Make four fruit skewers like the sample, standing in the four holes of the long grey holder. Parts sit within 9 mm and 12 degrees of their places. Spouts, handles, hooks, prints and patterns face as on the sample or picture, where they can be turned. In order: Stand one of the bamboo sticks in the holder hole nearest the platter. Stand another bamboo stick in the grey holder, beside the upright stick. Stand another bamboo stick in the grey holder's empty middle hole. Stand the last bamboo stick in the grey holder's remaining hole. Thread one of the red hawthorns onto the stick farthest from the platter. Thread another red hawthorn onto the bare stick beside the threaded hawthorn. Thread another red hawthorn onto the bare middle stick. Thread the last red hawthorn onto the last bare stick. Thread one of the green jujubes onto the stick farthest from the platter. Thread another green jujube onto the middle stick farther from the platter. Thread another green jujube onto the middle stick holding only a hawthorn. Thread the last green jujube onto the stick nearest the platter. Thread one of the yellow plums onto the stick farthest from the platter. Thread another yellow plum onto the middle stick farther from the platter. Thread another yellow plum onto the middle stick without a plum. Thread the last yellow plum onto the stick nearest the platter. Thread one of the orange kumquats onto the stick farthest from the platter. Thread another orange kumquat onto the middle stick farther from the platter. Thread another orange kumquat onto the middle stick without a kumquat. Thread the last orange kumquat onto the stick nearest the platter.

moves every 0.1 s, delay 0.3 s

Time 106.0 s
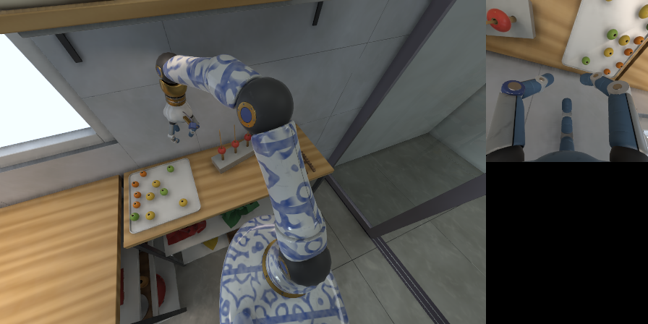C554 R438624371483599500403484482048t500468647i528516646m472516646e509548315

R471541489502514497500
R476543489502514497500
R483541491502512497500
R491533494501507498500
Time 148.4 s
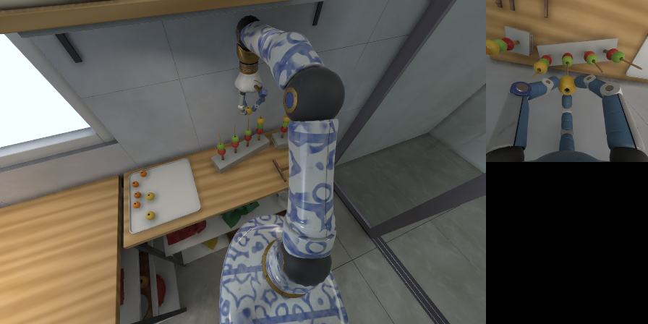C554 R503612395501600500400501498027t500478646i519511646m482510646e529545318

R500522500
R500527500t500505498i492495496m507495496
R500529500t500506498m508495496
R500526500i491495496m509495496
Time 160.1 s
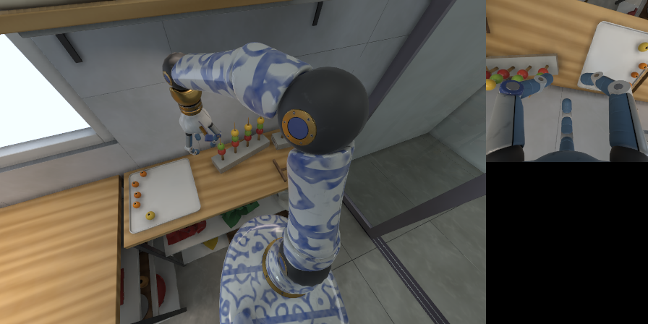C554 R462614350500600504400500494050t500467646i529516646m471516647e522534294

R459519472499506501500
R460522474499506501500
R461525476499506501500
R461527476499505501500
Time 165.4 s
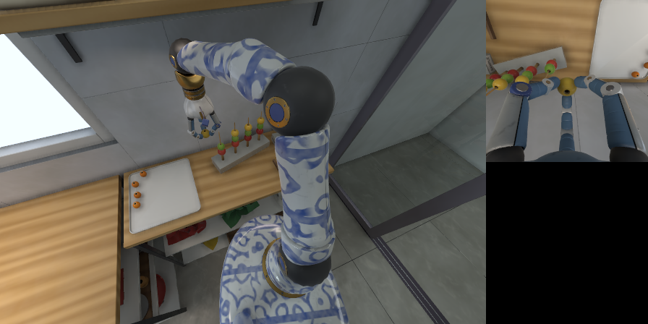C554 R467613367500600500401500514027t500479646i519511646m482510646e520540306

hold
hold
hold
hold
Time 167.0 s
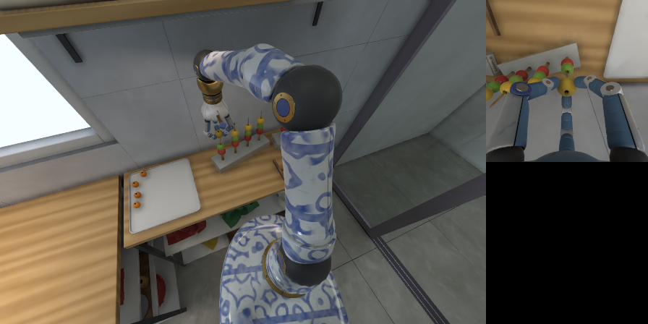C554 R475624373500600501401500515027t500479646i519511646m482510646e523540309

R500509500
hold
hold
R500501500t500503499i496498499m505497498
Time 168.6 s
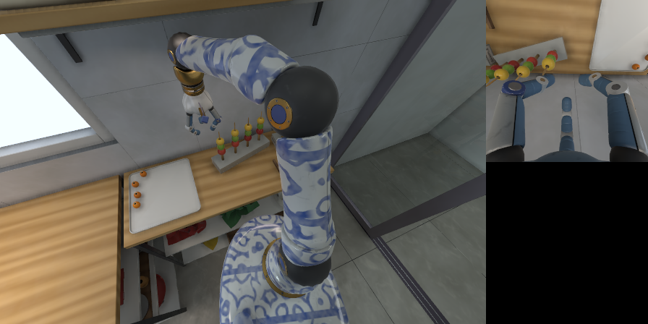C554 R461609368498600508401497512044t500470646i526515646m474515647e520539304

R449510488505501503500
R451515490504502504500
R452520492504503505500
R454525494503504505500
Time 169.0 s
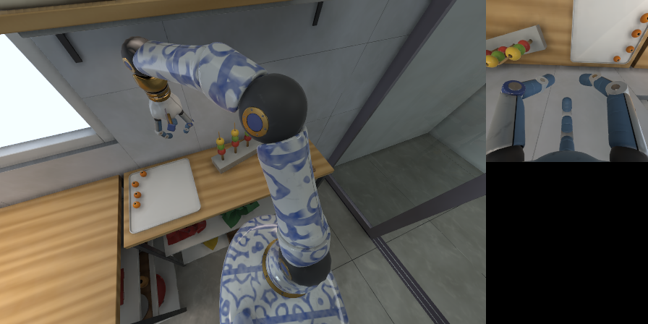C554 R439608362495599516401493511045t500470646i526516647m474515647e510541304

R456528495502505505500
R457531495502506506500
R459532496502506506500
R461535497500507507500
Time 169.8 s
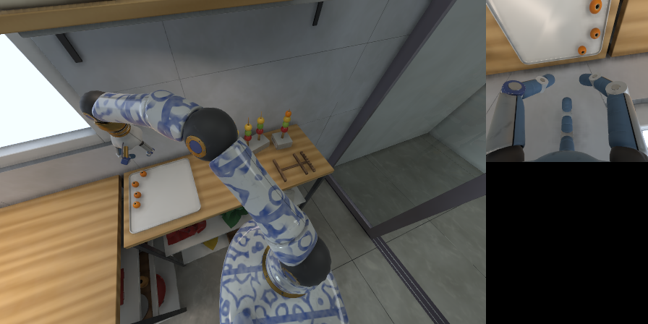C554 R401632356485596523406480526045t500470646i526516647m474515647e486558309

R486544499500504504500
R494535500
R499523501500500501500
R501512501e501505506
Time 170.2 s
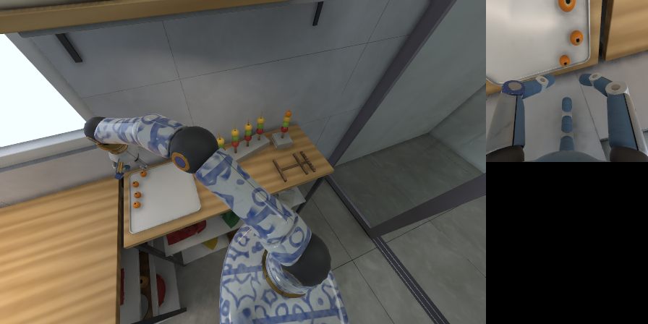C554 R389651355481595523411473536045t500470646i526516647m474515647e476570310

hold
hold
hold
hold
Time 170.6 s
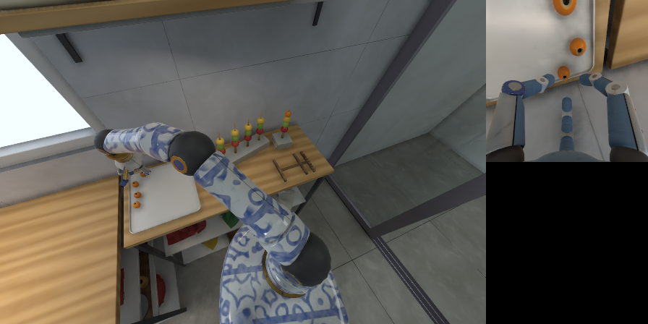C554 R388659355480595524411472536045t500470646i526516647m474515647e473575311

hold
R500507500t500504501i495497500m505497500
R500514500
R500517500t500504501i495497500m505497500
R500516499t500506500i495497500m505497500
R500513500t500506500i495497500m505497500
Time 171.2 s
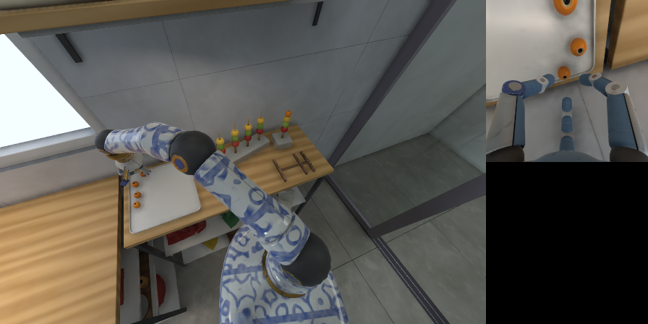C554 R388660355480595524411472537043t500470646i525515647m475515647e473576312

R500507500t500506500i495497500m505497500
R500503500t500506500i495497500m505497500
Rt500506500i495497500m505497500
Rt500502499i497498499m503498499
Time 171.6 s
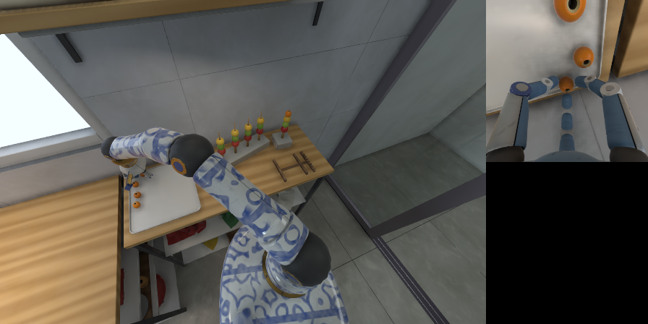C554 R388667355480595523411472537028t500478647i519511647m481511647e472578312

Rt500505497i493496496m507496496
Rt500508495i489493493m511493493
Ri490494494m511494494
R501498500t500506498i493496497m507496497
R501490500
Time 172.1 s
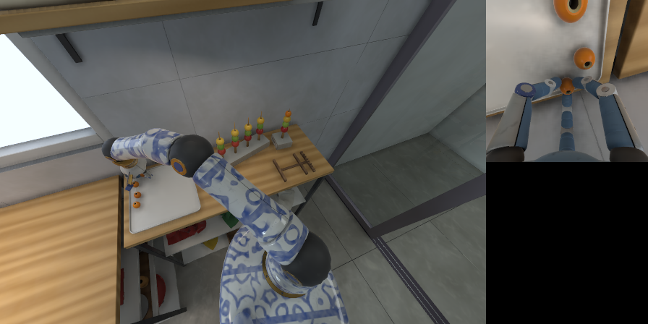C554 R388668355480595524411472537021t500481647i516509647m484509647e472579312

R503481501i493497497
R517475507499501500500
R534474513498501500500
R543473516497501500500
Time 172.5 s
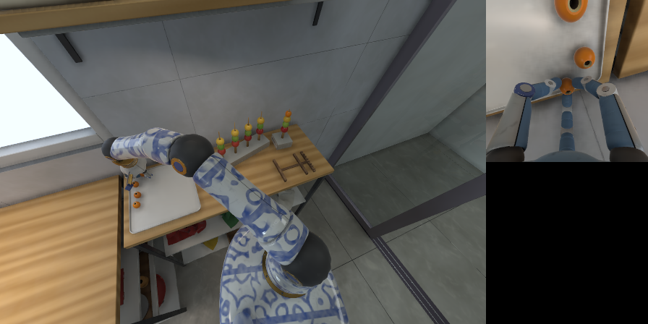C554 R388666354480595523411472537020t500482647i516509647m484509647e472578312

R546472518497502500500
R547473518497502500500t500507497i491496496m508494496
R548474518496502500500i490495495m509494495
R548474519496502499500m510493495
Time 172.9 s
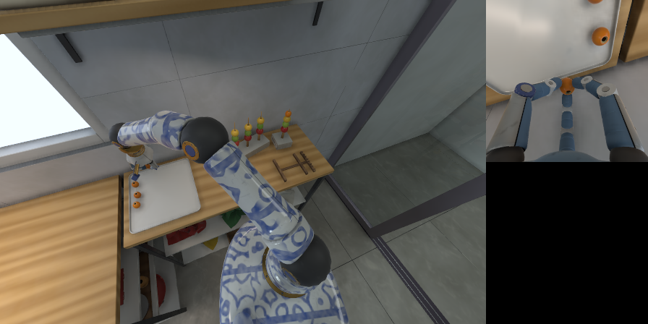C554 R400655359480595522412472538020t500482647i515509647m484509647e483566314

R547474519497501499500
R548473519497501499500t500508496
R548474518497502500500m510494495
R548475519497502500500
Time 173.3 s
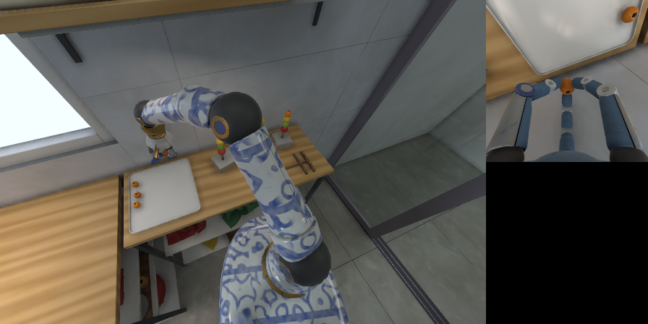C554 R420644367480596518413474542020t500482647i515509647m484509647e498554316

R548475519497501500500
R547475519497501499500
R548476519498501499500
R548477518
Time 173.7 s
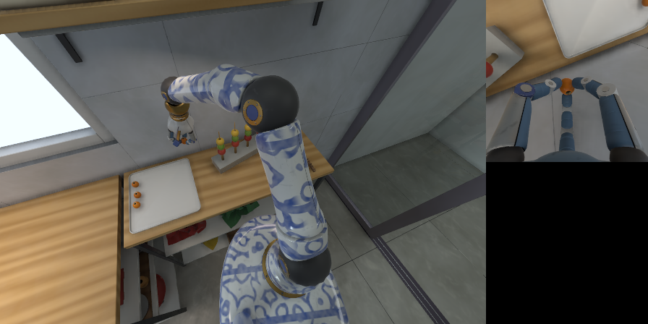C554 R441632376480597515414475545020t500482646i515509647m484509647e513547315

R549478518499499500500t500506498i491496496m508494496
R549481519501497500500t500507497m509494495
R550485519503495499500i490495495e524496497
R552488517504492499500t500505498i493497497m507496497
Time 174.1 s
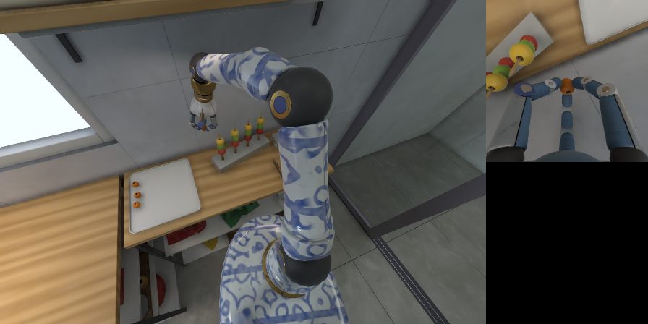C554 R462622384480597513414477546020t500482646i515509647m484509647e524543313

R553490517505491500500
R554492516505491500500
R553494516505491499500
R551494515504492499500t500506497i492496496m508495496
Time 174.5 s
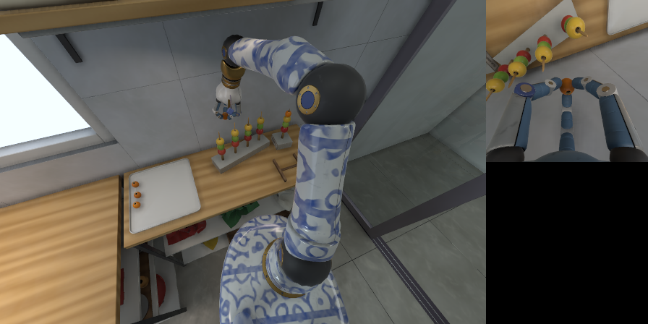C554 R484615393479597515411475538020t500482647i515509647m484509646e534541312

R547494514503494500500t500507497i491496496m509494495
R538495511t500506497i492496496m508495496
R526497507t500505498i493497497m507495497
R512498504500499499500
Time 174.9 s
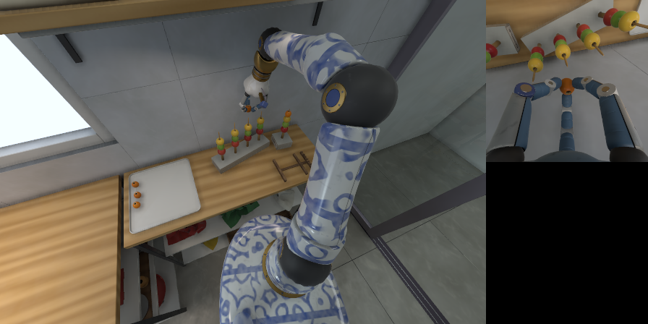C554 R507612400477595519407473524020t500482647i515509647m484509647e543541310

hold
hold
hold
R499505500
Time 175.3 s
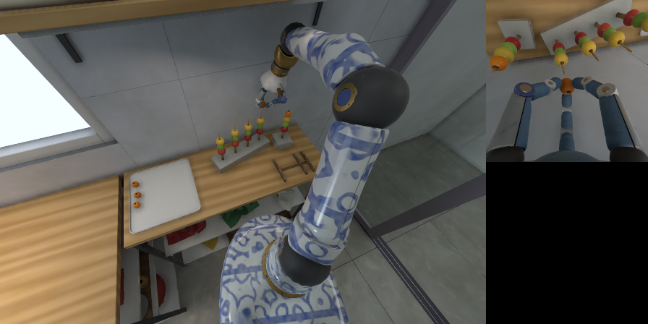C554 R519610404476595519406472521020t500482647i515509647m484509647e548542312

R498510500
R499513500
R500513499
R500514500
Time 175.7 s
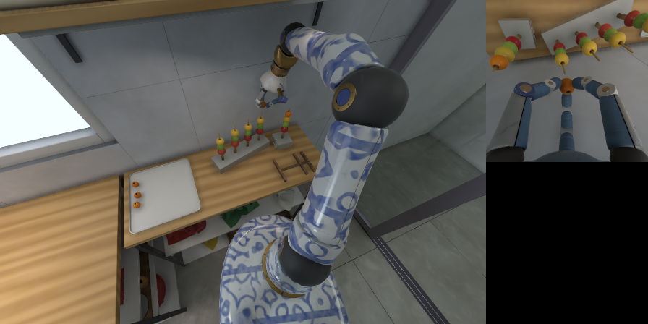C554 R519611404476595519406473521020t500482647i515509647m484509647e548542312

R500515500
R500518500i493496497m509495496
R500521500t500506497i492495496m510495495
R500518500t500507497i491495496m510494495
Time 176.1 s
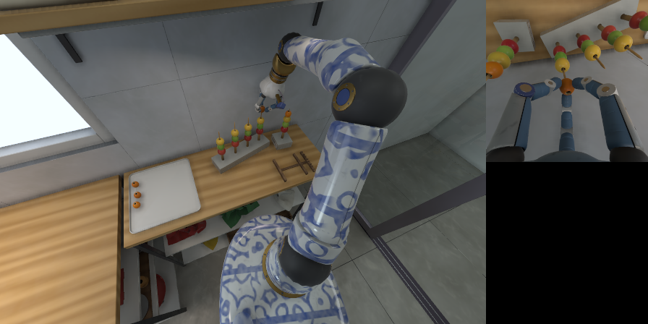C554 R518617404476595519406472521020t500482647i515509647m484509647e548543313

R500513500i490495495m510494495
R500507500
hold
hold
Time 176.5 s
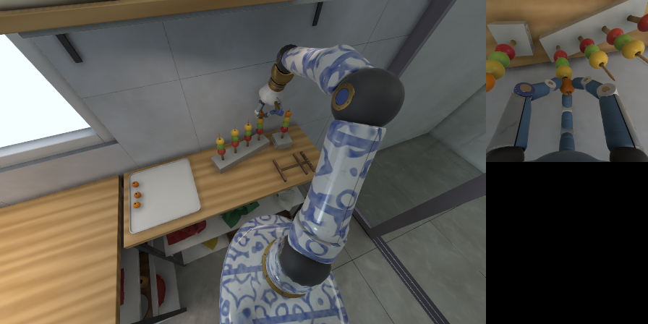C554 R518624404476595519406472521020t500482646i515509647m484509646e549544314

R500502500t500505498i493496497m508495496
R500499500t500502499i498499499m503498499
R500492500t500499500i501500500m499500500
R499483499t500499500i501501500m499501500
R493473495t500498500i501501500m498501500
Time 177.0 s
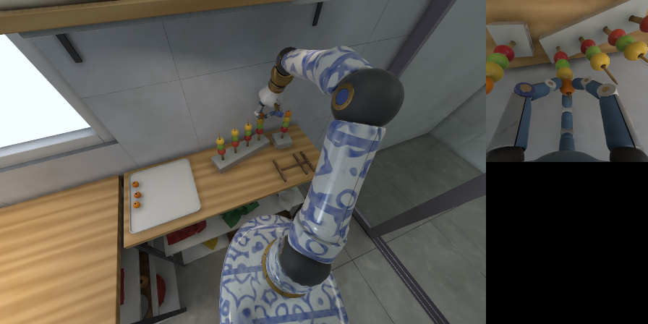C554 R518625404476595520406472521020t500482646i514509646m484509646e549544314

R485469490499499500500t500496500i504502500m497502500
R472476482498497499500t500491500i509505500m492504500
R461486475498496499500t500491500i509505500m492504500
R456492471497495499500i507503500
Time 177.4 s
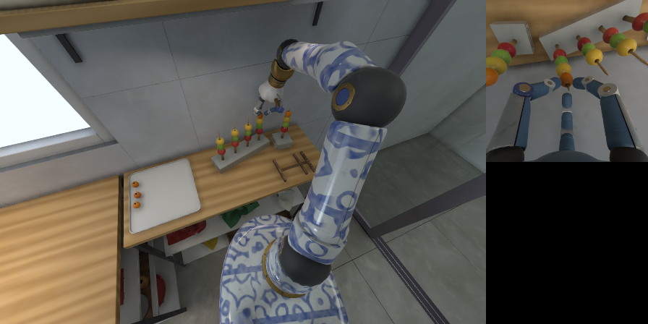C554 R517618403476595519406473521023t500481646i516510646m482510647e548542312

R455493470497495498500
R455495471497495498500m499501500
R454496470497494498500
R455498470497494498500
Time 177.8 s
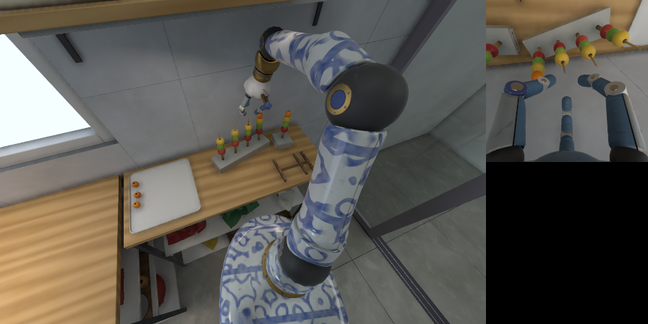C554 R502610393477596515405475516042t500471646i525515647m475514647e542538306

R455499471497494498500
R454500471497494499500
R455501471497494499500
R456503471497493498500
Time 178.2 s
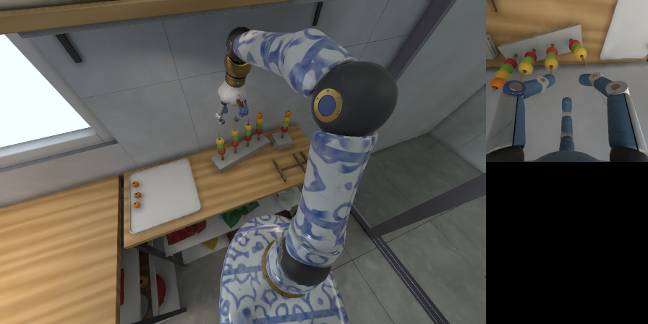C554 R483609379480597510403479509044t500470646i526515647m474515647e535536302

R455504472497493498500
R454506472497493498500
R455508472498493497500
R456510471498492497500
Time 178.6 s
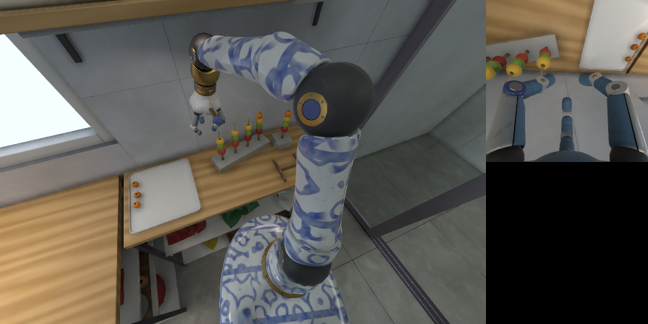C554 R463609366482598504402482501044t500470646i526515647m474515647e528537303

R456512472498492498500
R456514472498492498500
R456516473498492497500
R457519473498492497500
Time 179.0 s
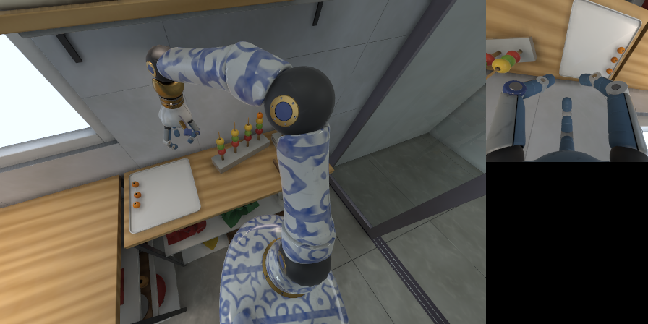C554 R443613353487599499401487490044t500470646i526515647m474515647e518540308

R458523474498492497500
R460526475499492497500
R461528476500492497500
R463531476501493498500
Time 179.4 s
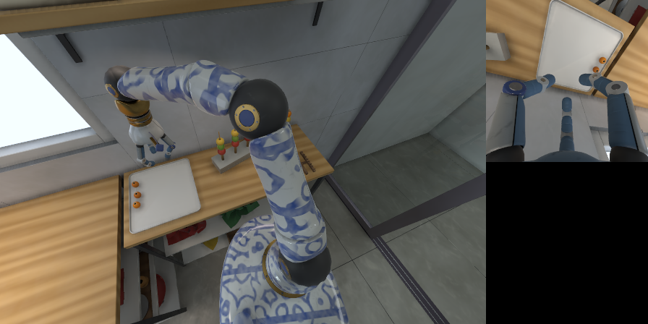C554 R425620341492600494403491479044t500470646i526515647m474515647e504548312

R466534478502494498500
R468537479503495499500
R470540480504497499500
R476541483504499500500e476525494
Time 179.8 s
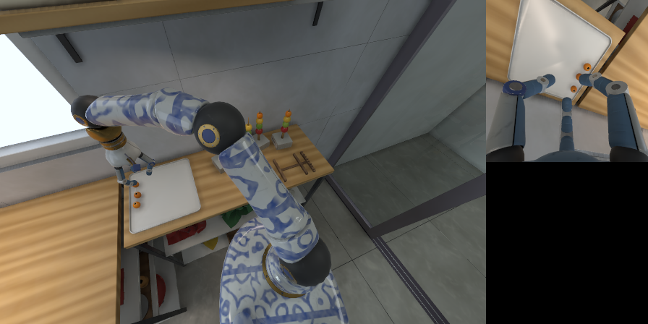C554 R408633330498600493405496468044t500470646i526515647m474515647e487560313

R482539487504500501500
R490532493503501501500
R496523497
R500511500
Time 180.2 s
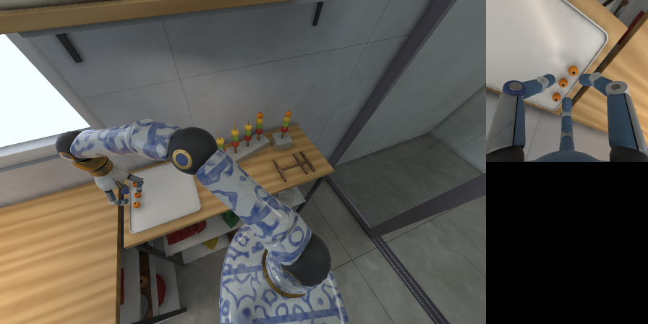C554 R396650321501600497407500463044t500470646i526515647m474515647e474572309

R500504501500500501500
R500500500
hold
R501500500t500502500i498499500m503499500
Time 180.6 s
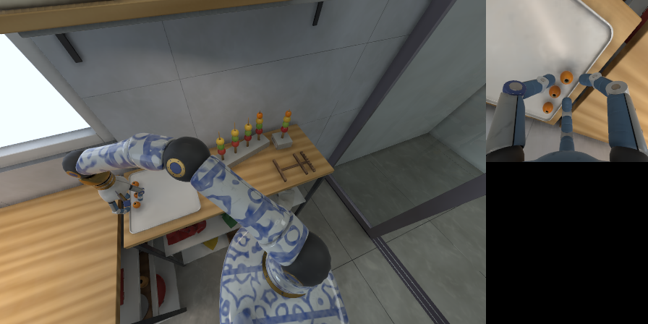C554 R393661319501600500407501464044t500470646i526515647m474515647e471576308

R501505500t500504500i496498500m505498500
R500511500t500504500i496498500m504497500
R500514500t500504500i496498500m504497500
R500513500t500504500i496498500m504497500
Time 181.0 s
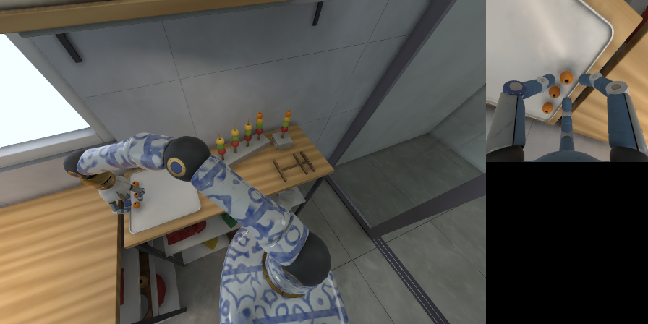C554 R393661319500600500407500464043t500471646i526515647m474515647e471576309

R501510500t500504500i496498500m505498500
R500506500t500504500i496497500m505498500
R500503500t500504500i496497500m505497500
Rt500504500i496497500m505497500
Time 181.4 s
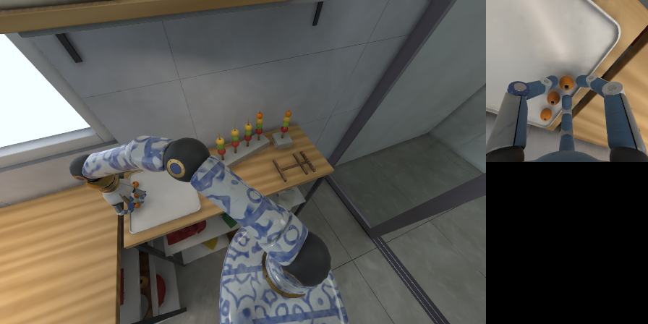C554 R393666319500600500407500464032t500476646i521512647m480512647e470578309

Rt500499500i498499500m500499500
Rt500503499i496498498m505497497
Rt500506497i492496496m509495495
Rt500508497i491495495m510494495
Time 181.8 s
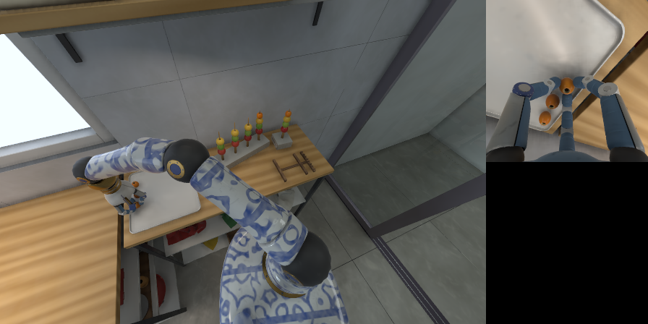C554 R393668319500600500407500464023t500480647i517510647m484510648e470579309

R501498500t500505498i494497497m506496497
R501490500
R502480502i495497498
R509470508499501500500
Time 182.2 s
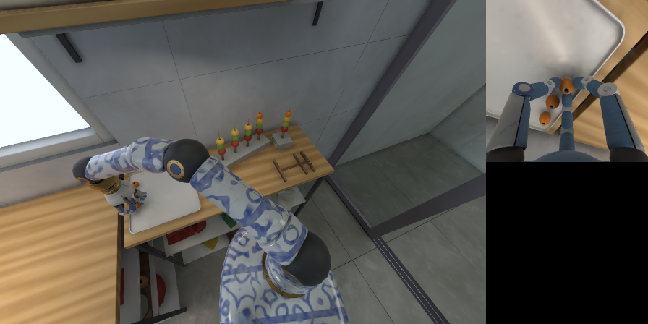C554 R393668319500600500407500464021t500481646i516509646m485509646e470579309

R519464515499501499500
R528461522499501498500
R532463526498502498500t500506498i493495497m507496497
R534466529498502498500t500507497i492495496m508495496
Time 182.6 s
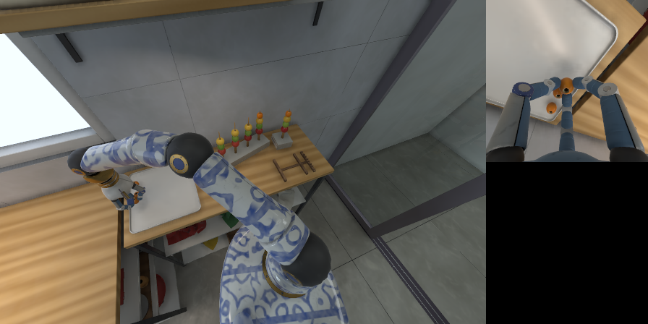C554 R396658321500600499407500464021t500480646i516509646m485509646e473574310

R536467530498502498500m509495496
R537469530498502498500i492495496
R537472531499502498500
R539474532499503498500
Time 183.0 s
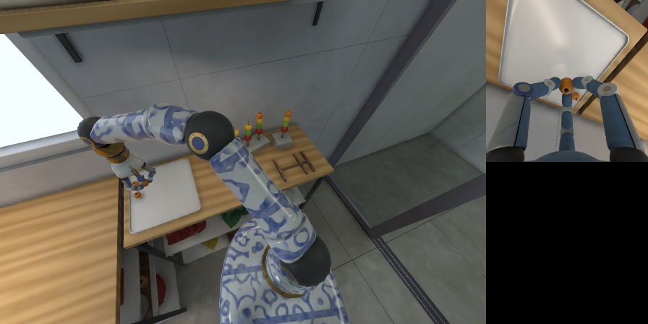C554 R409642333502600498406501466021t500481646i516509646m485509646e484564313

R539475531e526489508
R539477532499502499500
R541479533499503498500
R541481533
